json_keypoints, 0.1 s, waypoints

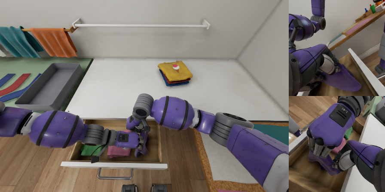R 345 23 800, -1 -39 -92, 0 92 -39, 1, tips 17 34 125, 21 51 126, 4 49 126, -12 47 121. L 261 26 802, 0 -40 -92, 0 92 -40, 0, tips 13 -37 124, 21 -52 126, 2 -50 127, -12 -48 122. Base. Head 0 52. Camera 141 0 1356, 62 0 -78, 0 -100 0
{"right": {"points": [346.2, 69.5, 910.7, 345.4, 13.3, 804.2, 345.4, 32.3, 796.2], "thumb": [16.7, 34.5, 124.8], "index": [21.3, 51.2, 125.9], "middle": [4.3, 49.0, 126.5], "ring": [-12.3, 47.1, 121.5]}, "left": {"points": [261.0, 73.6, 912.1, 261.4, 35.3, 797.9, 261.4, 16.9, 805.8], "thumb": [12.8, -36.8, 124.5], "index": [20.9, -51.6, 125.9], "middle": [2.2, -50.3, 127.2], "ring": [-12.2, -47.6, 121.7]}, "base": [0.0, 0.0, 0.000], "head": [0.000, 0.902]}

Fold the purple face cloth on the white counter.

{"right": {"points": [347.7, 69.2, 933.2, 346.6, 13.5, 826.5, 346.6, 31.9, 818.7], "thumb": [20.2, 74.1, 103.4], "index": [18.3, 24.7, 112.1], "middle": [5.1, 36.5, 118.9]}, "left": {"points": [261.7, 73.5, 933.9, 261.9, 35.9, 819.5, 261.9, 17.5, 827.3], "thumb": [20.4, -76.9, 103.4], "index": [18.9, -27.3, 113.8], "middle": [5.3, -35.0, 118.6], "ring": [-12.2, -47.2, 121.6]}, "base": [0.0, 0.1, 0.000], "head": [0.000, 0.903]}
